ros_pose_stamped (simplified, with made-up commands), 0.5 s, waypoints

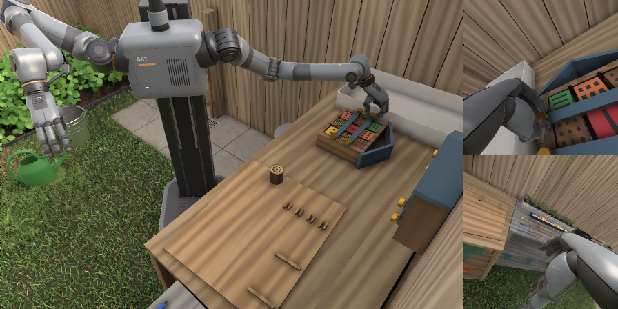R 450 -261 354, 0 1 -100, 94 34 1, 96, tips 17 -13 122, 29 106 123, 6 107 125, -18 107 121. L 100 814 98, 0 -1 -100, -49 -87 1, 15, tips 17 -31 123, 25 -61 124, 6 -64 124, -13 -41 58. Base. Camera 1196 231 946, -73 -1 -68, 4 100 -5
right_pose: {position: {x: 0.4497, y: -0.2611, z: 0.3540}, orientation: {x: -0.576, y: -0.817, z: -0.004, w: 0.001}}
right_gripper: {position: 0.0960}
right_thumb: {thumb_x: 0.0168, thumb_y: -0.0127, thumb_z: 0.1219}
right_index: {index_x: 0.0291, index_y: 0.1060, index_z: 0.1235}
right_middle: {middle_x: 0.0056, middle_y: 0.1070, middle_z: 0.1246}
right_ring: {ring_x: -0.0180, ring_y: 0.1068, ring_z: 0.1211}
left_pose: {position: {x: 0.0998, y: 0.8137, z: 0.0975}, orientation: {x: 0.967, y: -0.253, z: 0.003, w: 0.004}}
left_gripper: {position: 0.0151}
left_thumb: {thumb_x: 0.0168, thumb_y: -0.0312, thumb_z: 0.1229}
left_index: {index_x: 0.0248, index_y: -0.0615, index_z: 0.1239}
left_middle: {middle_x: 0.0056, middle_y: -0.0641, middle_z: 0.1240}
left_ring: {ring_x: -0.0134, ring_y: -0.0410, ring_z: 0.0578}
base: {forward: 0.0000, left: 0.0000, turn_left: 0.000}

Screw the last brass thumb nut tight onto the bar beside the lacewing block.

right_pose: {position: {x: 0.4507, y: -0.2609, z: 0.3534}, orientation: {x: -0.576, y: -0.817, z: -0.002, w: -0.003}}
left_pose: {position: {x: 0.0977, y: 0.8117, z: 0.0975}, orientation: {x: 0.752, y: -0.659, z: 0.006, w: 0.002}}
left_gripper: {position: 0.0000}
left_thumb: {thumb_x: 0.0190, thumb_y: -0.0534, thumb_z: 0.1151}
left_index: {index_x: 0.0241, index_y: -0.0515, index_z: 0.1205}
left_middle: {middle_x: 0.0056, middle_y: -0.0520, middle_z: 0.1191}
left_ring: {ring_x: -0.0133, ring_y: -0.0412, ring_z: 0.0574}
base: {forward: 0.0000, left: 0.0000, turn_left: -0.001}
